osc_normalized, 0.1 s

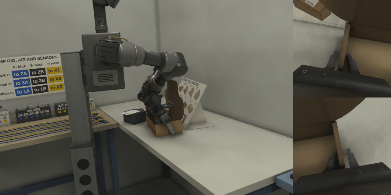R 385 -13 27, 45 -8 -89, 7 -99 12, 30. L 370 235 28, 45 11 -88, 2 -99 -11, 30. Base. Camera 46 -1415 540, 14 97 -21, 98 -16 -7

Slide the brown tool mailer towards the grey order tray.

[0.000, 0.000, 0.000, 0.000, 0.000, 0.000, 0.45, 0.000, 0.000, 0.000, 0.000, 0.000, 0.000, 0.45, 0.000, 0.000, 0.000]
